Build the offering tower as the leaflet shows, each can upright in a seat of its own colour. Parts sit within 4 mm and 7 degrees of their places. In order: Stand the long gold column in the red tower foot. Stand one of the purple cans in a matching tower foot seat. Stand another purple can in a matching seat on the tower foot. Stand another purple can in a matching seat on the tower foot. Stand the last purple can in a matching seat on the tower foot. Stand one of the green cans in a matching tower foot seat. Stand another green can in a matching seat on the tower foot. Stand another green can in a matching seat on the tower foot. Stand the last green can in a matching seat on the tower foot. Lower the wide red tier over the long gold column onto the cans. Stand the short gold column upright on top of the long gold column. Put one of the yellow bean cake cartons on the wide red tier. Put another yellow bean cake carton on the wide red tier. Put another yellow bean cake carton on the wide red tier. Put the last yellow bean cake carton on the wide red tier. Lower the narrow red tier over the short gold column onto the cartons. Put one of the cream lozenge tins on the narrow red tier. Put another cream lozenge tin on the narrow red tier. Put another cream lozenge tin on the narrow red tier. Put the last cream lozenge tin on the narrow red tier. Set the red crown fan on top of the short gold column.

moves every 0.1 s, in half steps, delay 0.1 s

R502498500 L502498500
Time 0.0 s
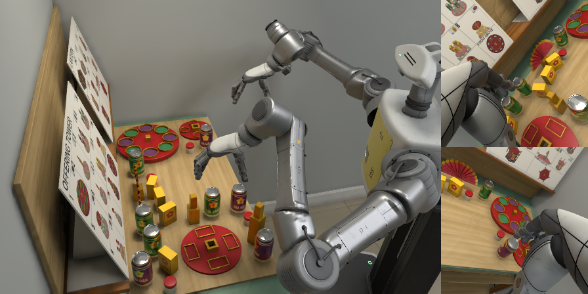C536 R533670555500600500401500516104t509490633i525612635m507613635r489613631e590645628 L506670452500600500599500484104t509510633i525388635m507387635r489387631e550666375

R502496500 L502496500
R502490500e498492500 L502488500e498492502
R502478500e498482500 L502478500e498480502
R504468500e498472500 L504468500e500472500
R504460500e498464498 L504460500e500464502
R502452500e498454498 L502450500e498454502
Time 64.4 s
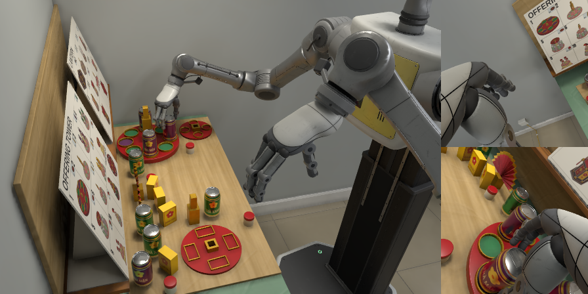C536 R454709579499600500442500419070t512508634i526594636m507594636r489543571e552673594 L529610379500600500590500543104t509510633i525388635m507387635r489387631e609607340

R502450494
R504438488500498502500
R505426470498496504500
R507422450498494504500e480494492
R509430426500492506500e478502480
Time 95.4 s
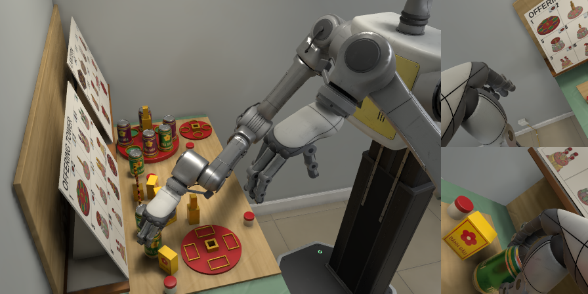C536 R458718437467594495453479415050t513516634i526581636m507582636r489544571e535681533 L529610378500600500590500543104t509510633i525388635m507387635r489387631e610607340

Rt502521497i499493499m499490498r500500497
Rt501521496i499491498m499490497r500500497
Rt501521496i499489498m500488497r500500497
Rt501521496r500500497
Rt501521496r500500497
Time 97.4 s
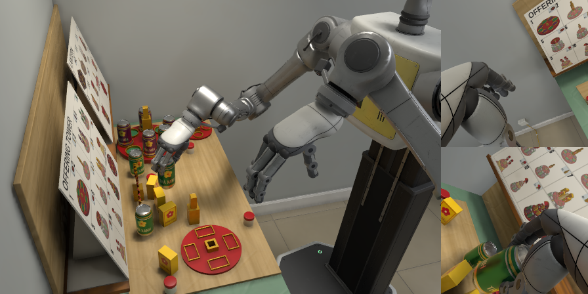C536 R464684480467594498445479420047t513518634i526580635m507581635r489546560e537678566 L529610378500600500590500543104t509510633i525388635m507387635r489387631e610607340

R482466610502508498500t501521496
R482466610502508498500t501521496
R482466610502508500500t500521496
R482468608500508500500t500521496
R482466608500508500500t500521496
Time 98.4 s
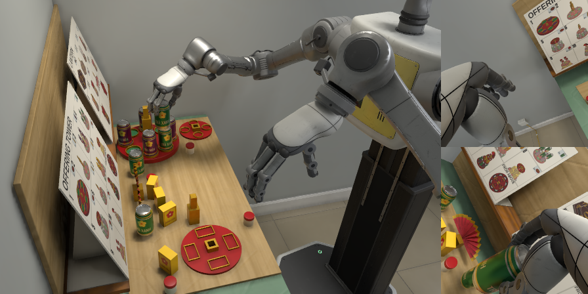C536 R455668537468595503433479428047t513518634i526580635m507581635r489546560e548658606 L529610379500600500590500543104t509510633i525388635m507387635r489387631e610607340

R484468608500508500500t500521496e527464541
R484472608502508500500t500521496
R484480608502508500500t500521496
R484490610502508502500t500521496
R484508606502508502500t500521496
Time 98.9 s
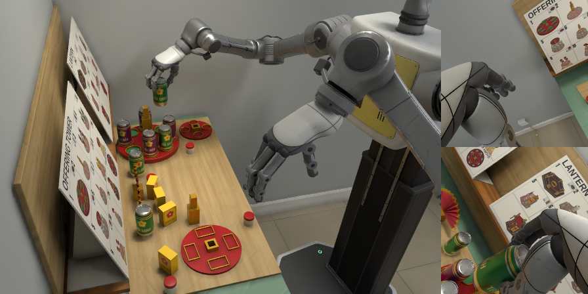C536 R450662566468595505429479433047t513518634i526580635m507581635r489546560e556648618 L529610379500600500590500543104t509510633i525388635m507387635r489387631e610607340

R484528602502508500500t500521496
R488556588500508500500t500521496
R491576572500506502500t500521496
R495596550502506500500t500521496
R497602532t500521496e512546476
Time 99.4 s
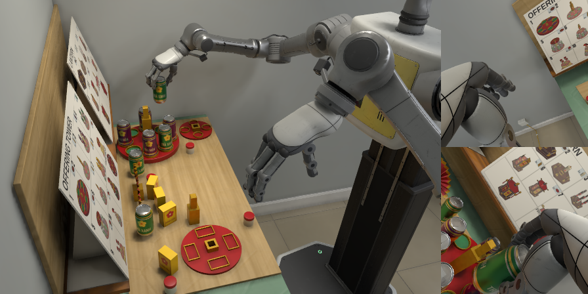C536 R446676590468595506425479437047t513518634i526580635m507581635r489546560e563648621 L529610379500600500590500543104t509510633i525388635m507387635r489387631e609607340

R500604514t500521496
R502596504t500521496
R504582498t500521496
R504564498t500521496
R504546498t500521496
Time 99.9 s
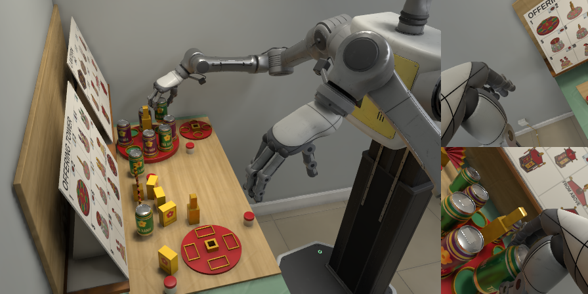C536 R445700593469595507424480438047t513518634i526580635m507581635r489546560e566658615 L529610379500600500590500543104t509510633i525388635m507387635r489387631e609607340

R504534498500500502500t500521496
R504516498t500521496
R502502498t500521496
Rt500521496
Rt500521496
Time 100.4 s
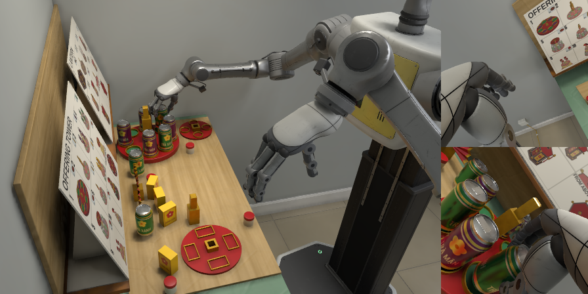C536 R445708593468594507424479438047t513518634i526580635m507581635r489546560e566661613 L529610379500600500590500543104t509510633i525388635m507387635r489387631e609607340

Rt500521496
Rt500521496
R504494498t500521496
R504494496t500521496
Rt500521496
Rt499521496
Rt499521496
Rt499521496
R502496498t499521496
R500500496502500500500t499522496
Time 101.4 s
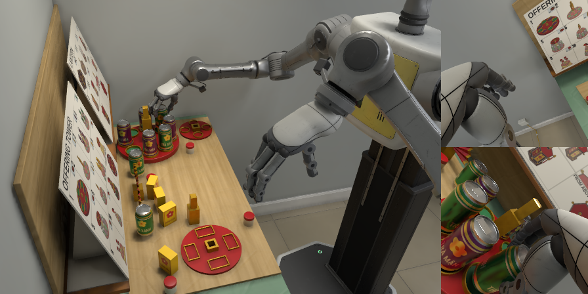C536 R445708593468595507424479438047t513518634i526580635m507581635r489546560e566661612 L529610379500600500590500543104t509510633i525388635m507387635r489387631e609607340

R500502496t499522496
R500504498502500500500t499521496
R502506500502500500500t499521496
R502506500t499522496
R502504498t499522496
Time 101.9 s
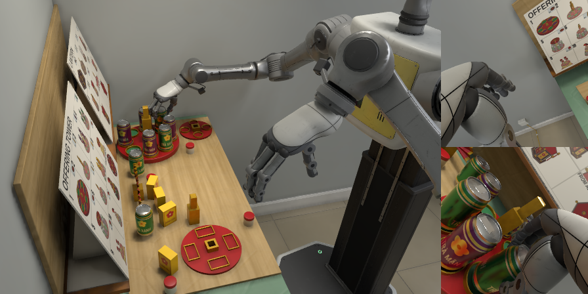C536 R445710592469595509424481438047t513518634i526580635m507581635r489546560e565662612 L529610379500600500590500543104t509510633i525388635m507387635r489387631e609607340

R502504498t499522496
R504504498t499522496
R504502500t499522496
R504502500t499511498i499495499m500495499
Rt500500499i500499500m500499500
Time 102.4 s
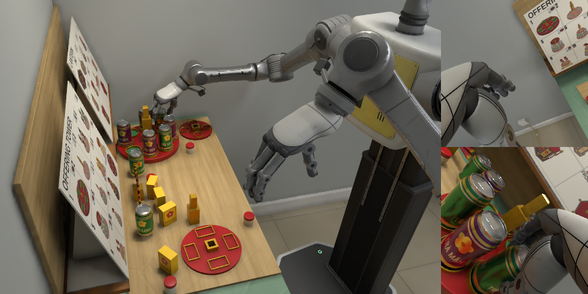C536 R445712592469595509424481438047t513518634i526580635m507581635r489546560e565663611 L529610379500600500590500543104t509510633i525388635m507387635r489387631e609607340

Rt500499500i500501500m500501500
hold
Rt500500501i500501500m500501500
R502498500i500501500m500501500
Rt499496500i500505500m500505500
Rt499493500i500509500m500509500r500498505
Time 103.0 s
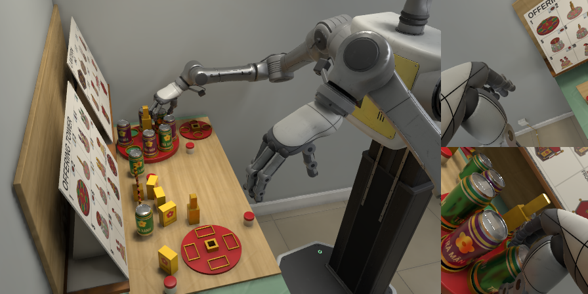C536 R445712592468594509424480438051t513515634i526582635m507583636r489546560e565663611 L529610379500600500590500543104t509510633i525388635m507387635r489387631e609607340

Rt499492499i500511500m500510499r500497507
Rt499495500r500497507
Rt500498500m500503500r500499506
R502490500r500500504
R502476500
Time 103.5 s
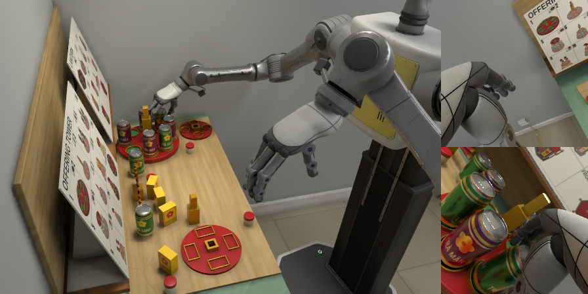C536 R445712592469595509424481438071t511507634i526593635m507594635r489543568e565663611 L529610379500600500590500543104t509510633i525388635m507387635r489387631e609607340

R504456498
R504438498r500500501
R502418498
R502400494e488466520
R502390486500498500500e484462520
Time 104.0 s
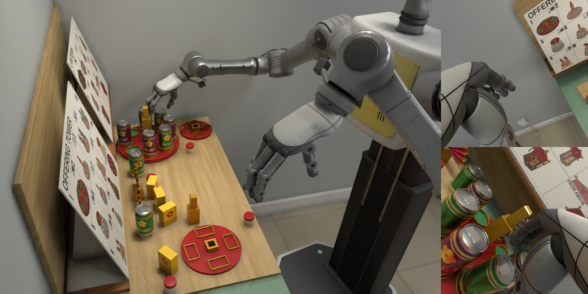C536 R445700592468594509424481438071t511507634i526594635m507595636r489543571e565658615 L529610379500600500590500543104t509510633i525388635m507387635r489387631e609607340

R504388476502496498500e478458520
R503396458502492498500
R505408436502490498500
R504428414502488498500
R506454400504484498500
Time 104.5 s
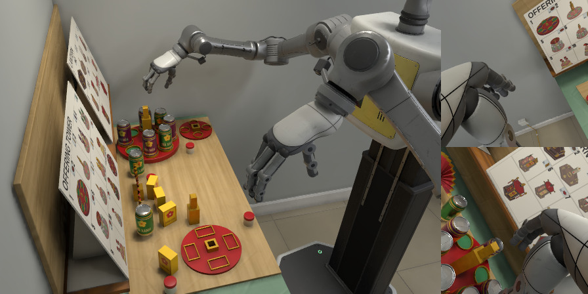C536 R445673583469595509427482434071t511507634i526594635m507594636r489543571e560648619 L529610379500600500590500543104t509510633i525388635m507387635r489387631e609607340

R506480390504482496500
R506502388504482496500
R506514386502482498500
R508526388502482498500
R508530390502482498500e453532449
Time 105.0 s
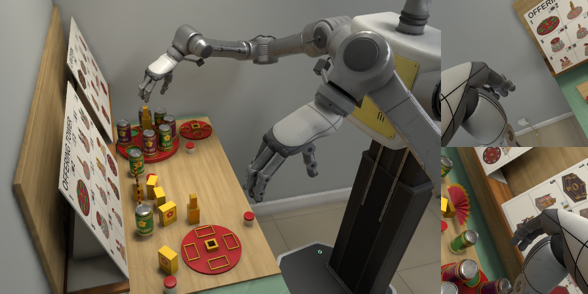C536 R446669555470595508437487423071t511507634i526594635m507594636r489543571e548647614 L529610379500600500590500543104t509510633i525388635m507387635r489387631e609607340

R508532392504484498500e455536443
R506532392504484498500
R506534390502482498500
R506534390502482498500
R508532390502482498500
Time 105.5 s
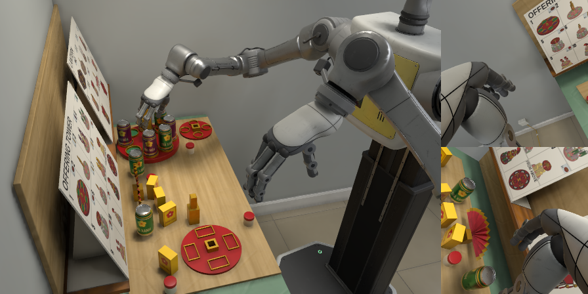C536 R446678526472596507449492414071t511507634i526594635m507594636r489543571e536655600 L529610379500600500590500543104t509510633i525388635m507387635r489387631e609607340

R508532392502484498500
R506532392502484498500
R506532392502482498500
R506532392502482498500
R508534392502484498500e470522413
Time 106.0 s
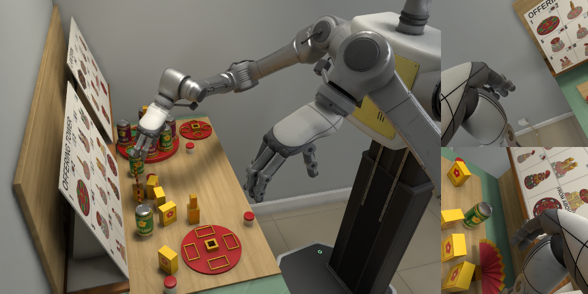C536 R447688497473596506463495407071t511507634i526594635m507594636r489543571e525661581 L529610378500600500590500543104t509510633i525388635m507387635r489387631e609607340

R508534392502484500500e474518408
R506534396502484500500e476512410
R506536398502484498500
R506534410502486498500
R505530428502488500500
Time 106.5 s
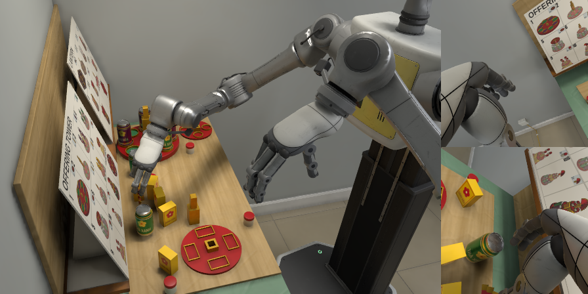C536 R448698469474597505477499403071t511507634i526594635m507594636r489543571e518664559 L529610378500600500590500543104t509510633i525388635m507387635r489387631e610607340

R503526452500492500500
R504526476
R504518492498498500500
hold
hold
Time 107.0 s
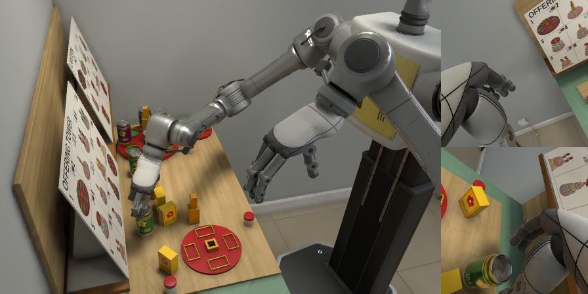C536 R449705457475597505484500401071t511507634i526594635m507594636r489543571e517665549 L529610378500600500590500543104t509510633i525388635m507387635r489387631e610607340

R500498502500500502500
hold
hold
R502510502
R500524502t500501500i500498500m500498500
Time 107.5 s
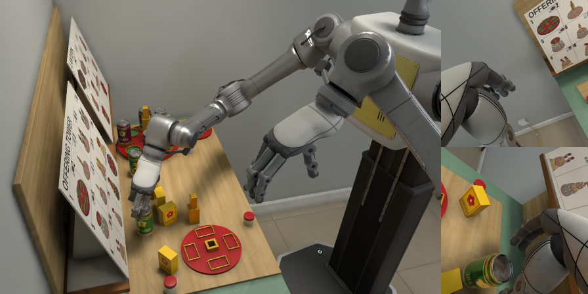C536 R449705457474597505484500401071t511507634i526594635m507594636r489543571e517665549 L529610378500600500590500543104t509510633i525388635m507387635r489387631e610607340

R500536502t501504500i500495500m500495500
R502538502
R502534502t501504500i500495500m500495500
R502526502t501504500i500495500m500495500
R502514502t501504500i500495500m500495500
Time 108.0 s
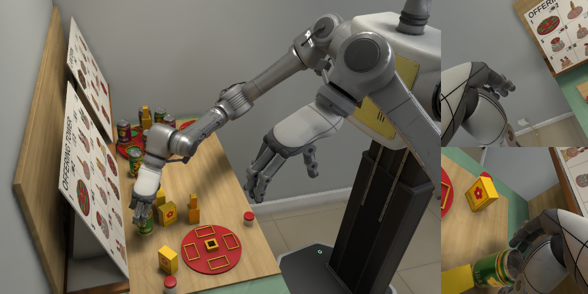C536 R448714457474597505484500401062t512511634i526589635m507589636r489543571e519668547 L529610378500600500590500543104t509510633i525388635m507387635r489387631e610607340

Rt501504500i500495500m500495500
R502498502t501504500i500495500m500495500
Rt501504500i500495500m500494500
Rt501504500i500495500m500494500
Rt500503500i499498500m500498500
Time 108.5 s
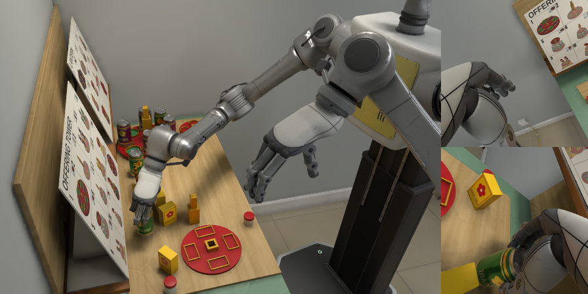C536 R449716457474597505484500401049t513516634i526581636m507582636r489543571e519668547 L529610378500600500590500543104t509510633i525388635m507387635r489387631e610607340

Rt501511498i499496499m500496498r500500498
Rt501519497i499492498m499493497r500500497
Rt501521496i499491498m499491497r500500497
Rt501521496i499489498m500489497r500500497
Rt501521496r500500497
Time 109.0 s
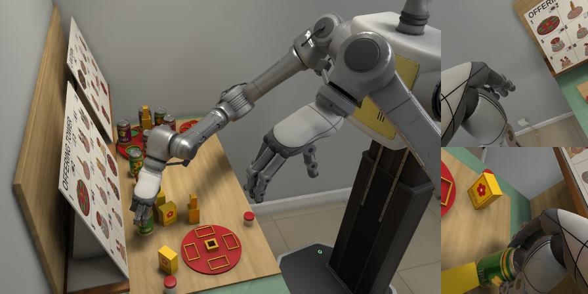C536 R449716457474597505484500401046t513518634i526580635m506580635r489543568e519668547 L529610378500600500590500543104t509510633i525388635m507387635r489387631e610607340

Rt501521496r500500497
Rt501521496r500501497
Rt501521496r500501497
Rt501521496r500501497
R502498504t501521496r500501497
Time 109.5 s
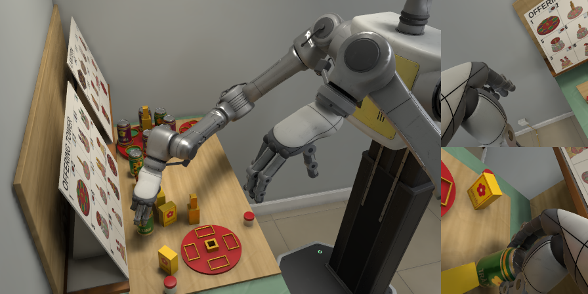C536 R448716457474597505484500401046t513518634i526580635m507580635r489544563e519668547 L529610378500600500590500543104t509510633i525388635m507387635r489387631e610607340

Rt501521496
Rt501521496r500501498
R500498502t501521496r500501499
Rt501521496r500501499
R502490502t501521496
R502478502t501521496
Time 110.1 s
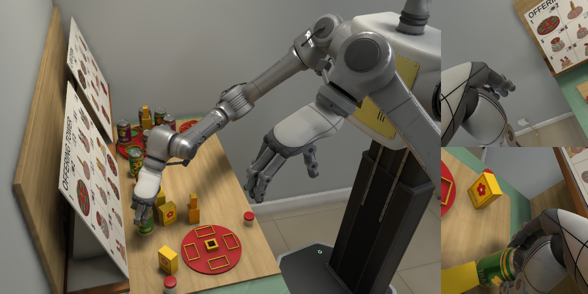C536 R448716458474597505484500401046t513518634i526580635m507580635r489546560e519668547 L529610378500600500590500543104t509510633i525388635m507387635r489387631e610607340

R500460504t501521496
R498442508t501521496
R496422516t501521496
R495408530t501521496
R489404546t501521496
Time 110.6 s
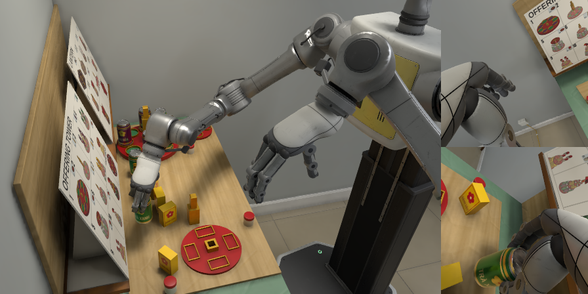C536 R448705459474596504484500401046t513518634i526580635m507580635r489546560e517665550 L529610378500600500590500543104t509510633i525388635m507387635r489387631e610607340

R483408562t501521496
R479416576t501521496
R478424586500502498500t501521496
R478434592t500521496
R476442596t500521496
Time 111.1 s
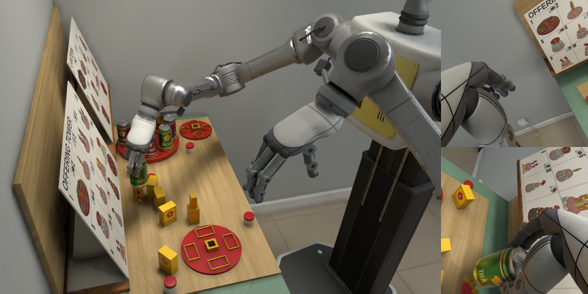C536 R443681478474596504483500401046t513518634i526580635m507580635r489546560e512655564 L529610378500600500590500543104t509510633i525388635m507387635r489387631e610607340

R474450601t500521496e501466556
R472454603t500521496
R472458603t500521496
R472458605t500521496
R474462605t500521496
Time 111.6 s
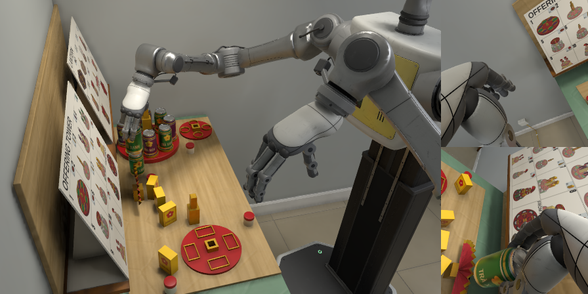C536 R436669504474597504483500401046t513518634i526580635m507580635r489546560e513645581 L529610378500600500590500543104t509510633i525388635m507387635r489387631e610607340

R474462605500502500500t500521496
R472466605t500521496
R472476605t500521496
R474494605t500521496
R474512603t500521496
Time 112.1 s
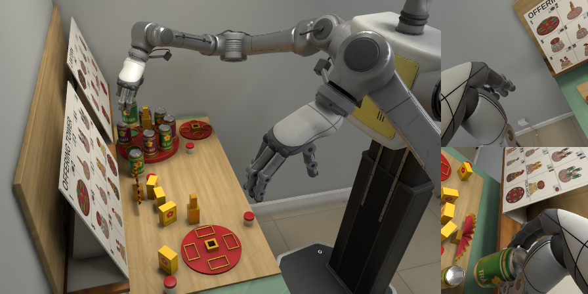C536 R428662532474597504483499402046t513518634i526580635m507580635r489546560e517636594 L529610379500600500590500543104t509510633i525388635m507387635r489387631e610607340

R478538592502502498500t500521496
R482562578t500521496
R487584556t500521496
R493598538t500521496
R498602520t500521496
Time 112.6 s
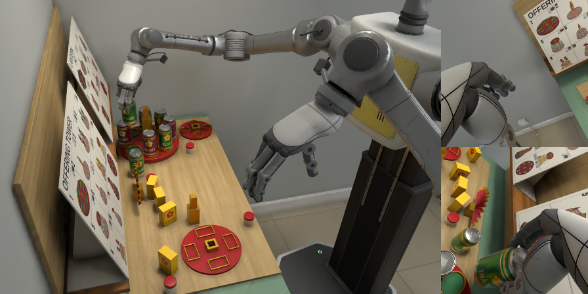C536 R422678553476597504482500402046t513518634i526580635m507580635r489546560e520637597 L529610379500600500590500543104t509510633i525388635m507387635r489387631e610607340

R502600508t500521496
R504588500t500521496
R504570498t500521496
R504552498t500521496
R504538498500500502500t500521496
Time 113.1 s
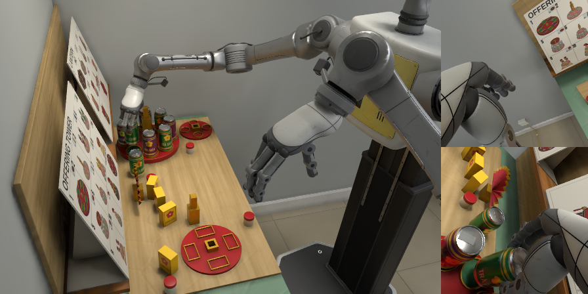C536 R422702555476597504482500402046t513518634i526580635m507580635r489546560e522646592 L529610379500600500590500543104t509510633i525388635m507387635r489387631e610607340

R504524498t500521496
Rt500521496
Rt500521496
Rt500521496
Rt500521496m499490498
Rt500521496
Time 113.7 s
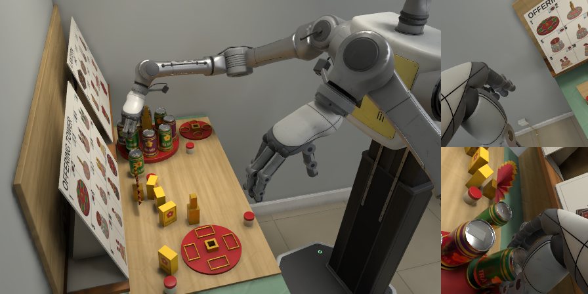C536 R422706555475597504482500402046t513518634i526580635m507580635r489546560e522649591 L529610379500600500590500543104t509510633i525388635m507387635r489387631e610607340

Rt500521496
Rt500521496
Rt500521496
R504496498t500521496
Rt499521496
Rt499521496
Rt499521496
R502496498500500502500t499521496
R504498496t499521496
R504502496500500502500t499521496
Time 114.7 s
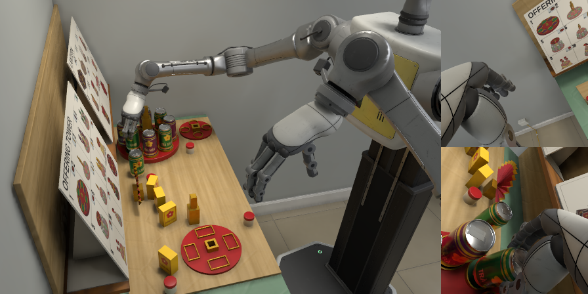C536 R422706554475597504482500402046t513518634i526580635m507580636r489546560e522649591 L529610379500600500590500543104t509510633i525388635m507387635r489387631e610607340

R504504496t499521496
R504504498t499521496
R504504500t499521496
R504504500t499521496m500490497
R502504498t499521496
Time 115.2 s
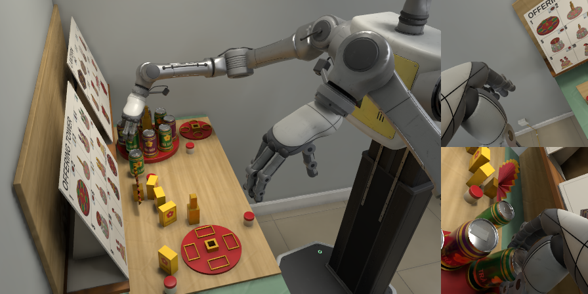C536 R422708554474596504482500402046t513518634i526580635m507580636r489546560e523650590 L529610379500600500590500543104t509510633i525388635m507387635r489387631e610607340

R502504498t499521496
R502502498t499516498i499492499m500493498
R504500500t500505500i500497500m500497500
R504498500t500499500i500501500m500501500
hold
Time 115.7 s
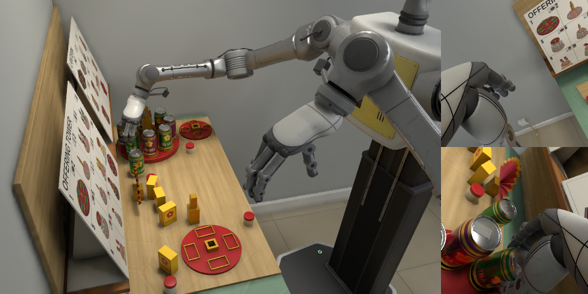C536 R422710554474596504482499402047t513517634i526580635m507580636r489546560e522651589 L529610379500600500590500543104t509510633i525388635m507387635r489387631e610607340

Ri500501500m500501500
Rt500499500i500501500m500501500
Rt500497500i500503500m500503500
Rt499493500i500508500m500509500r500499503
Rt499492500i500510500m500511500r500499506
Rt499493500i500509500m500509499r500499507
Rt500497500r500499506
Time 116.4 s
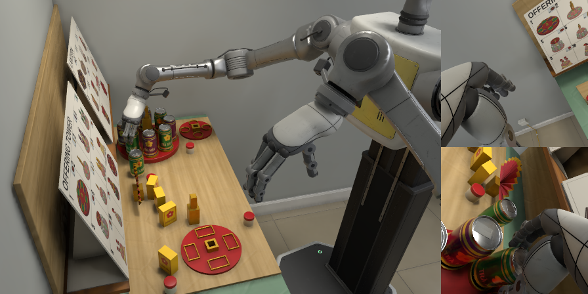C536 R422710554474596504482500402063t512510634i526589636m507590636r489545563e522651589 L529610379500600500590500543104t509510633i525388635m507387635r489387631e610607340

R504494498r500499505
R508484500r500499504
R512470500500502502500
R518458496498508500500r500499501
R522450492496516496500
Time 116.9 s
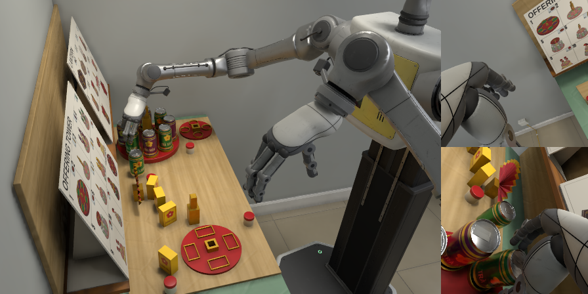C536 R423708554473596505481500402071t512507634i526594636m507594635r489544571e524650591 L529610379500600500590500543104t509510633i525388635m507387635r489387631e610607340

R526454486494524494500
R526460478492528494500
R525470474490532492500
R525474472490536492500
R523480470490536492500
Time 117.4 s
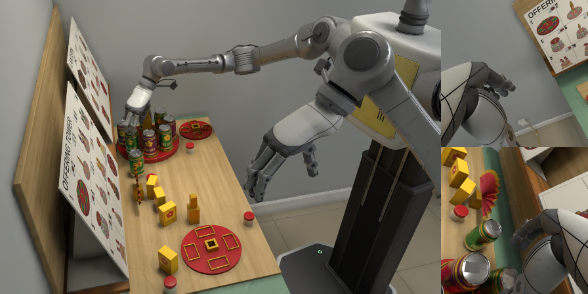C536 R429697549479598504460496408071t512507634i526594636m507594635r489543571e530650598 L529610379500600500590500543104t509510633i525388635m507387635r489387631e610607340

R521484470492536492500
R523488470494536492500
R521488468494536492500
R519490470494536492500
R519494468494536492500
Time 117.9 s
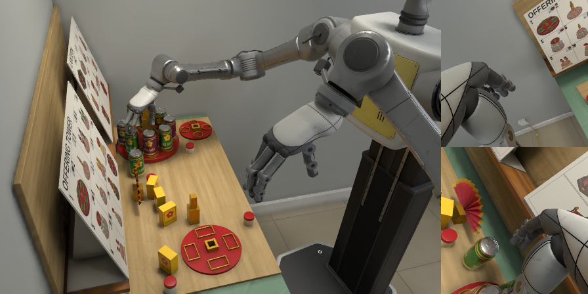C536 R434693542488599503432494427071t512507634i526594636m507594635r489543571e535656597 L529610379500600500590500543104t509510633i525388635m507387635r489387631e609607340

R515500468496536492500
R511506468496536492500
R505514468496534492500
R499524470498530492500
R490536474500522494500
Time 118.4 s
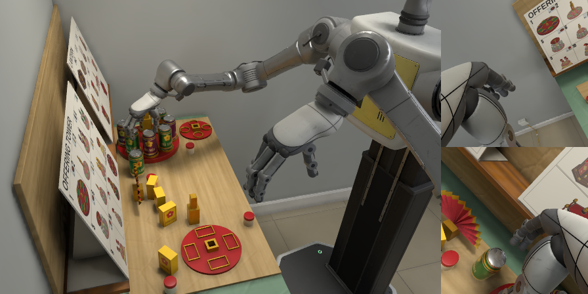C536 R438695533496600501412497453071t512507634i526594636m507594635r489543571e535665589 L529610379500600500590500543104t509510633i525388635m507387635r489387631e609607340

R484546480500516496500
R482542486
R486532492
R494516498
R500504500
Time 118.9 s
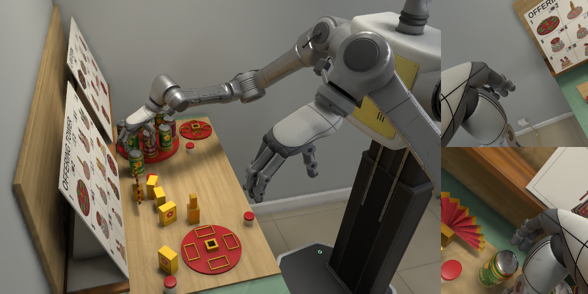C536 R434705528500600500406500465071t512507634i526594636m507594635r489543571e533669580 L529610378500600500590500543104t509510633i525388635m507387635r489387631e609607340

hold
hold
R498508500
R492522498
R490532498
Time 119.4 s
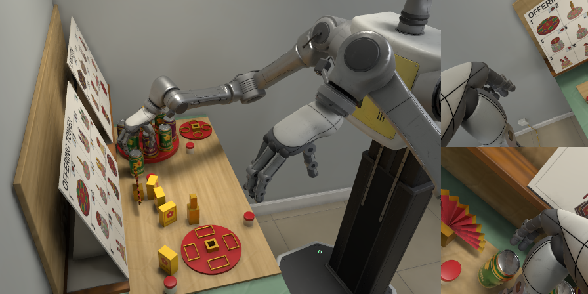C536 R433706528500600500407500465071t512507634i526594636m507594635r489543571e533670579 L529610378500600500590500543104t509510633i525388635m507387635r489387631e610607340

R490534498t500502500i500498500m500498500
R492530498t501505500i500495500m500495500
R494522498
R498512498t501505500i500495500m500495500
R500502500t501504500i500495500m500495500
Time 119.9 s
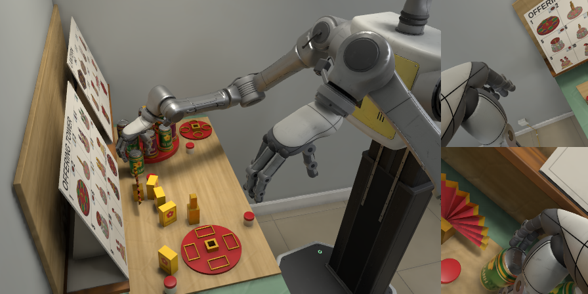C536 R430715528500600500407500464063t512511634i526590635m507590635r489543571e533671576 L529610378500600500590500543104t509510633i525388635m507387635r489387631e610607340

Rt501504500i500495500m500495500
Rt501504500i500495500m500495500
Rt501504500i500495500m500495500
Rt501504500i500495500m500495500
Rt500499500i500494500m500499500
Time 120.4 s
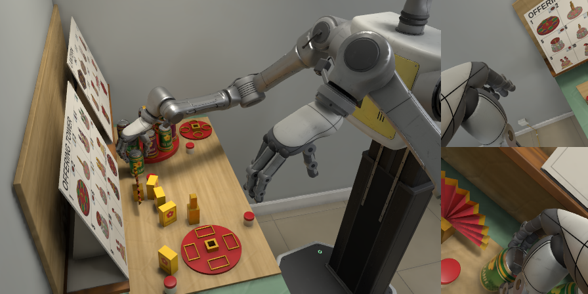C536 R430715528500600500407500464050t513517634i526583636m507583635r489543571e533671576 L529610378500600500590500543104t509510633i525388635m507387635r489387631e610607340

Rt500506499i499497499m500498499
Rt501515498i499494499m500495499r500500497
Rt502522496i499492498m500492498
Rt501520497r500500497
Rt501520496i499489498m499489497r500500497
